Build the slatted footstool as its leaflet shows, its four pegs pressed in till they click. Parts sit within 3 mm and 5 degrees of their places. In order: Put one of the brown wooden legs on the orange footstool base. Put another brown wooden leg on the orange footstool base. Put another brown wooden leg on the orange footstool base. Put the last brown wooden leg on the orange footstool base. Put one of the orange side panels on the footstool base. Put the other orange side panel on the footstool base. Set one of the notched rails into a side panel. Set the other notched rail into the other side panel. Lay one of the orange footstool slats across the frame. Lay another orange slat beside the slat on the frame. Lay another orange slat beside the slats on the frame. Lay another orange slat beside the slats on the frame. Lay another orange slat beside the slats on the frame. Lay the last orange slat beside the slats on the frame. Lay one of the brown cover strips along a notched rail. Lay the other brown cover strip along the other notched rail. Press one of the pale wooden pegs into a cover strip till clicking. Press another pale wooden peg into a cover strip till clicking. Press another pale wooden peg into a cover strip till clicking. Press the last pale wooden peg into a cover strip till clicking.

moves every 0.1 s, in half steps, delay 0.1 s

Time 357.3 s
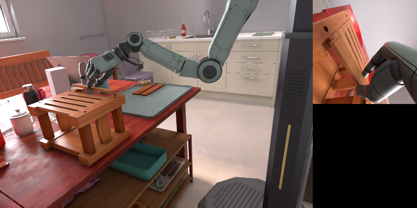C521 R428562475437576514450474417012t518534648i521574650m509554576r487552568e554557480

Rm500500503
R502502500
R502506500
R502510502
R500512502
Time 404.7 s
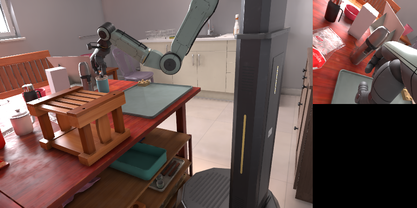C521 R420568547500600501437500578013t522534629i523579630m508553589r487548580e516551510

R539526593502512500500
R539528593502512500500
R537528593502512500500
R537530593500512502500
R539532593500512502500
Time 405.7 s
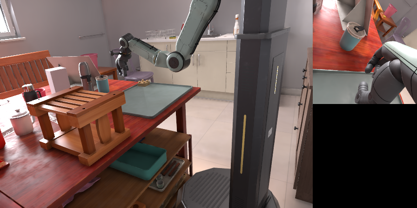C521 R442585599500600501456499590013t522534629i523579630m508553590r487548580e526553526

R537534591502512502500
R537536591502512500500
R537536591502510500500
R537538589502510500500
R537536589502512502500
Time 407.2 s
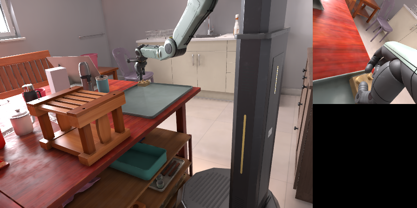C521 R463606651500600501477499597013t522534629i523579630m508553590r487548580e525539553

R496526500
R498520500
R500514500
R500508500502500502500
R500504500
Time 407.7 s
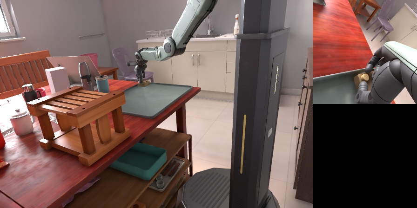C521 R462612650500600501477499597013t522534629i523579630m508553590r487548580e524538554

R502502500500500500500
hold
Rt500501500i500499500
Rt500505500i500495500
Ri501492500
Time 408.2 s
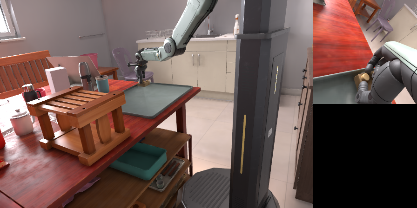C521 R462612651500600502477498597012t522534629i523579630m508553590r487548580e524538554

Ri501495500
Ri501495500
Rt500497500i499500500
Rt500499499i500498499m500500499r500500499
Rt500502498i500497498m500499496r500500496
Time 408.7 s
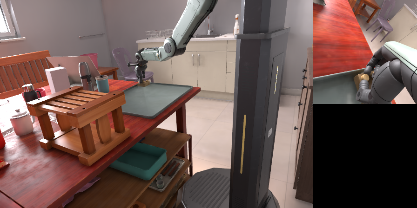C521 R462612651499600502477498597006t522537629i524572630m508553590r487548580e524538554

Rt501504498i501495498
Rm500500496r500500496
Rt500504499i501494499m500500496r500500497
Rm500500496r500500497
Rt500505498m500500496r500500497
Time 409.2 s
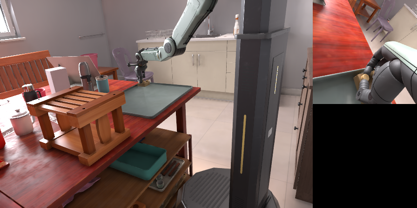C521 R462612651499600502477498597004t522538628i524570630m508552583r487549574e524538554

Ri501494497m500500496r500501497
R500496500m500500496r500501497
R500490500m500500497r500501497
R500482500
R500478498t501505499m500501498r500501498
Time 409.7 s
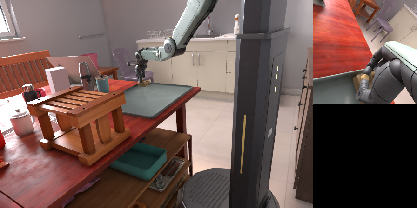C521 R462610651500600502477498597004t522539628i524570630m508552577r487550569e524539553

R500476498
R498476496
R489474474500498500500m500501500r500501499
R478472449500496500500
R467470425500494500500
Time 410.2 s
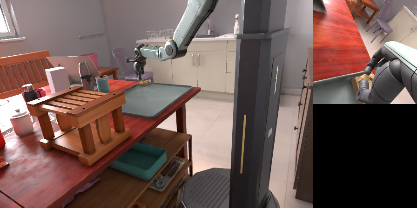C521 R460604647499600502476498597004t522538628i524570630m508554576r487551567e525541551

R463468411500494500500
R461470407498494498500
R461470407498494498500
R461468407498494500500
R461468405498494500500
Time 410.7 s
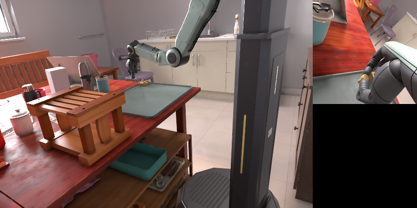C521 R450595622499600502471498596005t522538628i524570630m508554576r487551567e526549536

R461468405500492500500
R461470407500492500500
R461470407498494498500
R461468407498494498500
R459468407498494500500
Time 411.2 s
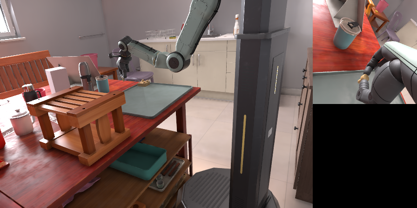C521 R439585593499600503464497593005t522538628i524570630m508554576r487551567e525553523

R461468405498494500500
R461468405498492500500
R461468407498492500500
R461468407498494498500
R461470407500494498500
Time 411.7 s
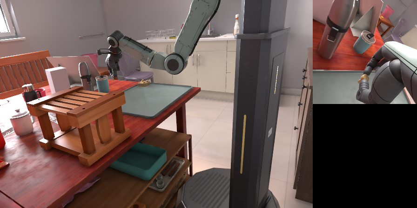C521 R429577570499600502459498591005t522538628i524570630m508554576r487551567e521553516

R459468407500494500500
R461466407498494500500
R463468407498492500500
R463468409498492500500
R461468407498494500500
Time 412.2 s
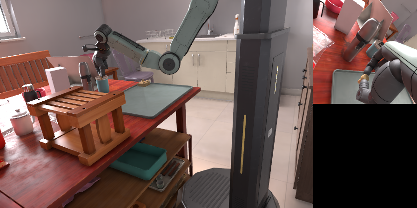C521 R419568544499600502453497588005t522538628i524570630m508554576r487551567e514550507

R461468407500494500500
R463468407500494500500
R463468407498494500500
R463468409498492500500
R463470409500492500500
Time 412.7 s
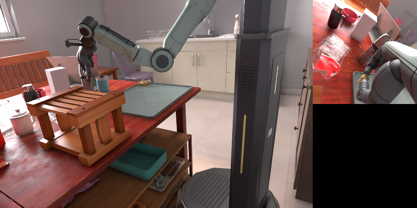C521 R408559517499600502449498586005t522538628i524570630m508554576r487551567e504545497

R461468407500494500500
R463470409498494500500
R467484419498494500500
R474504435500496500500
R485528463
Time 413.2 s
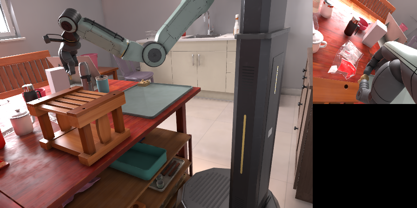C521 R398553493499600502444498583005t522538628i524570630m508554576r487551567e495536485

R496546490498498500500
R500534500
hold
R500498500500500502500
hold
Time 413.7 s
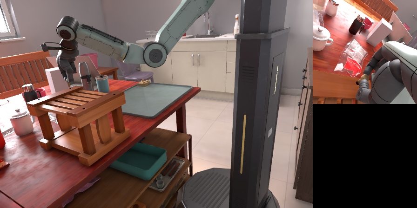C521 R397560490499600502443498582005t522538628i524570630m508554576r487551567e496536483

hold
R502504502
R502506504
R502506502498500500500
R502506502
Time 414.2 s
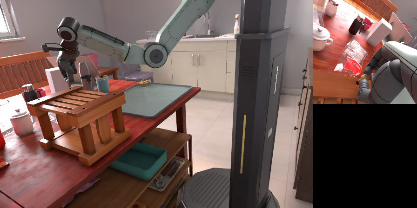C521 R397560490499600502443498582005t522538628i524570630m508554576r487551567e496536484

R500506502
R500506502
R500504500
R500502498
R500502498
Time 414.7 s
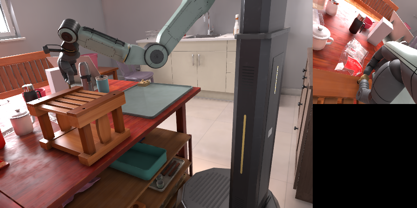C521 R397562490499600501443499582005t522538628i524570630m508554576r487551567e497537484

R502502500
R502504502
R502504502
R500508500
R498510500
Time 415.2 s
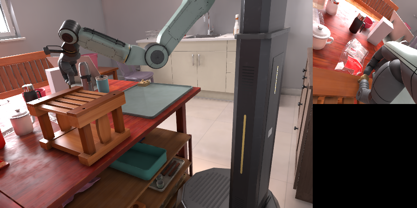C521 R397563490499600501443499582005t522538628i524570630m508554576r487551567e497537484

R500510500
R500508500
R500506500
hold
hold
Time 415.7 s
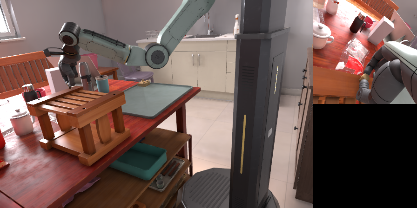C521 R397565490499600501443498582004t522538628i524570630m508554576r487551567e497538484

hold
Rt500503499i500497499
Rt500501500i500499500
Rt500499500i500501500
hold
Rt500499500i500501500
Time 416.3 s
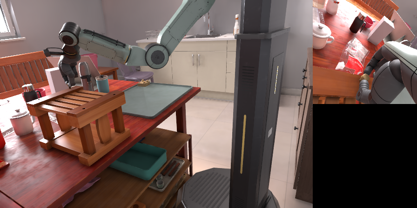C521 R397565490499600501443498582006t522537629i524570630m508554576r487551567e498538484

Rt500498500i500501500
Rt500495500i499505500
Rt500495500
Rt500498500i499505500m500499503r500499503
Rt500502500m500498508r500497507
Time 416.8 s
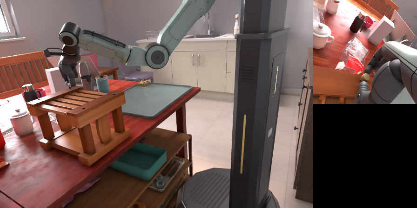C521 R397565490499600501443499582014t522532629i524576630m508554576r487551567e498538484

R500496500m500498509r500498509
R502490498m500500508r500498507
R500484500m500500505r500500505
R496482506m500500504r500500503
R493486514502500500500m500500502r500500502
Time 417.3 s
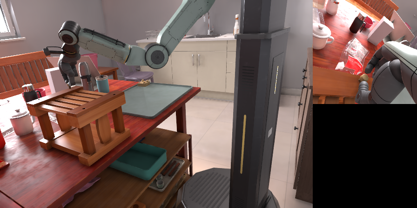C521 R397563490499600501443499582012t522534629i523578630m508552587r487548577e497537484

R487494521
R487504519
R492510510
R500516502i500500501
R502520500t500499501
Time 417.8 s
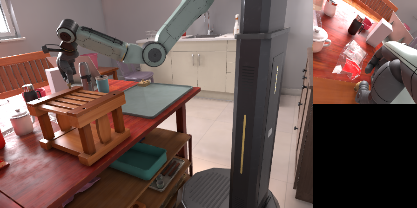C521 R394562494499600502443498582011t522535628i523578630m508552589r487548579e495536486

R500520498
R500522500t500499502
R500526500
R502532500t501498503
R502534500t501497504
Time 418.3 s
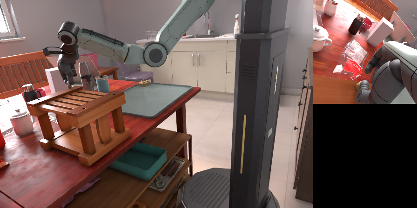C521 R394564494498600501443498582010t522536626i523578631m508552589r487548579e496536486

R500528500t500496504
Rt500496505
R502526502t500495505
Rt500495506
hold
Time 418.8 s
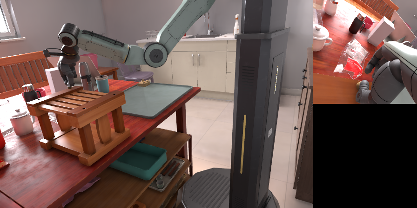C521 R394566494498600501443498582010t522536627i523578631m508552589r487548579e496537486

Rt501495506
R502526500t501494506
R502522500
R500514500t500494506
R500504500
R504500496t500494505
R510498488t500495503
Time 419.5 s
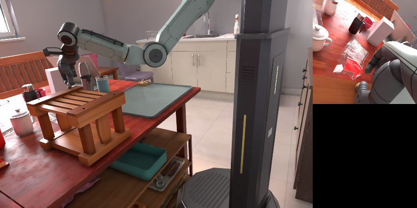C521 R394565494499600501443498582012t522534631i523578631m508552589r487548579e496536486

R515500479
R515504477t500497500
R511510484t500499499
R506516494t500504497
R502516498t500504497
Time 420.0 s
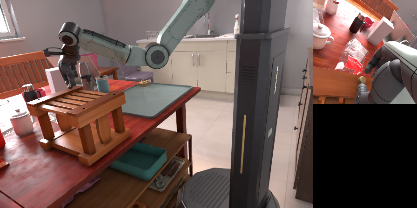C521 R397565490499600502443498582016t522530632i523578631m508552589r487548579e498538484

R500512500t500504497
hold
R500502500
Ri500498500
Rt500503500i501495500
Rt500507500i501495500
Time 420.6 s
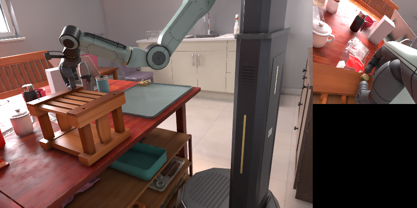C521 R397568490499600502443498582011t522535629i523578631m508552589r487548579e498539484

Rt500504500i501494500
Rt500499500i500495500
Rt500498499i500499499
Rt500501498i500498498m500500496r500500497
Rr500500496
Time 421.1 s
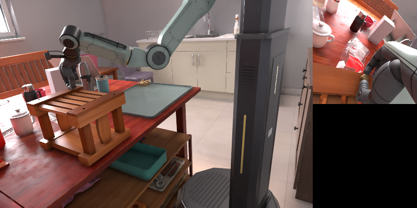C521 R397567490499600502443498582006t522537629i524571631m508552589r487548579e498539484

R502496498t500503499i500496499m500500496
R500494500m500500496r500500497
R500494500i501496499m500500496r500500497
Rt501503500i501496498m500500496r500500497
Rm500500496r500501497
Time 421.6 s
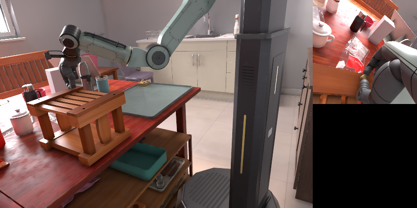C521 R397567490499600502443498582004t522538628i524570631m508552582r487548574e498538484

Rt500503499m500501497r500501497
Rt500503499i500496498
Ri500497499r500501499
Rt500501500i500499500r500500501
Rt500499500i500501500m500499501
hold
Rt500498500i500501500
Ri500501500
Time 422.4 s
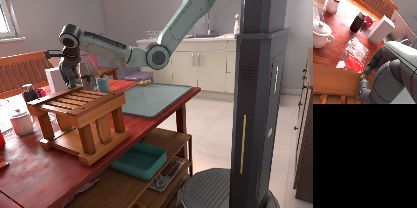C521 R397567490499600502443498582005t522538628i524572631m508552579r487549571e498538484

Rt501496500i500503500
Rt500496500i499507499m500500503r500499503
Rt500498500m500500506r500499505
Ri500503500m500500507r500499506
Rm500500506r500500505
Rm500500504
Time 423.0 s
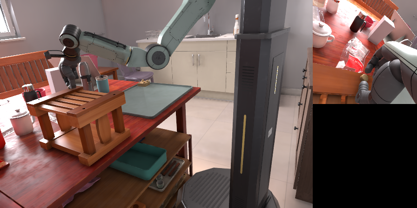C521 R398567490499600502443498582012t522535628i524579630m508552586r487548577e498538484

Rr500500502
Ri499500500m500500502
hold
R500498500
R500490500
R502482504t500499500i500501500
R511476520
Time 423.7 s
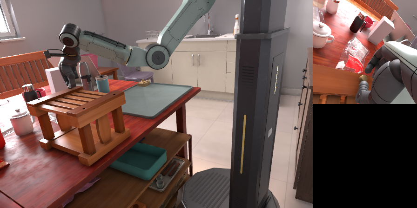C521 R397565490499600502443498582011t522535628i523578631m508552590r487548579e498538484

R522474541500502500500
R533482569500506500500
R543490590500506498500
R548494598500506500500
R548494596500508500500
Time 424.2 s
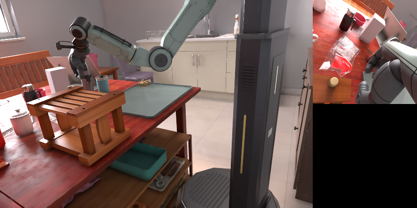C521 R406560507499600502446498584013t522534628i523579631m508552590r487548579e502542490

R548496596500508498500
R546498596500506498500
R548502596500506500500
R548504596502506500500
R548504596502506500500
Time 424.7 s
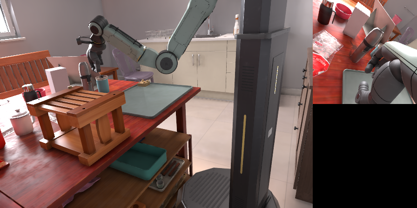C521 R420560537499600501452498587013t522534628i523579631m508552590r487548579e512549504

R545508594500508498500
R545512594500508498500
R548514596502506500500
R547516594502506500500
R545520594502508500500
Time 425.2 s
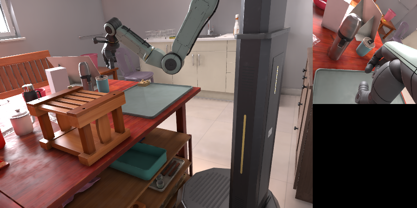C521 R432563562499600501457498590013t522534628i523579631m508552590r487548579e518552513

R545524592500506500500
R545526592500506500500
R545530592502506500500
R545534590502506500500
R545536588502508500500
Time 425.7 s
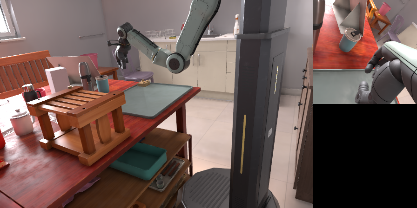C521 R445570588499600501462499592013t522534628i523579631m508552590r487548579e525554521

R543538588502508500500
R543540588502506500500
R543542588502506502500
R543544588502506502500
R541544587502506500500
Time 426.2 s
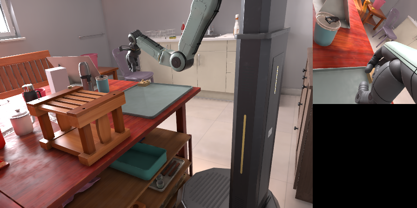C521 R457582613499600501468499595013t522534628i523579631m508552590r487548579e530553529

R541546585502506500500
R541548585502506500500
R541550585502506500500
R539550585502506500500
R539550583502506502500
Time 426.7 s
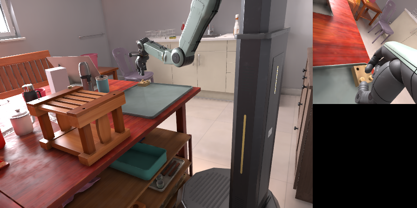C521 R469595637500600501473499596013t522534628i523579631m508552590r487548579e533550540

R537548579502506502500
R530538561
R520522541502502500500
R507510520
hold
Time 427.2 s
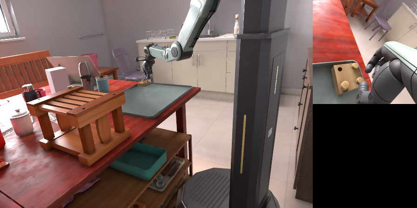C521 R477605654499600501477499597013t522534628i523579631m508552590r487548579e533544551

hold
hold
R500512498
R500526496
R500528496
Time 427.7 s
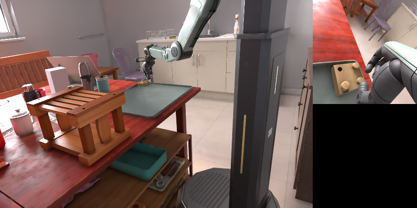C521 R477607654499600502477498597013t522534628i523579631m508552590r487548579e533544552

R500522498
R500514498
R500508500
hold
hold
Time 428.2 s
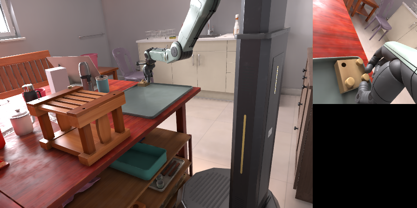C521 R477612653499600502477498597012t522534628i523579630m508552590r487548579e533544551

Rt500501500i500499500
Rt500505500i500495500
Rt500508500i501492500
Rt500503500i500496500
Rt500501500i500496500
Rt500497500i500499500m500500499
Rt501500499i501498499m500500497r500501498
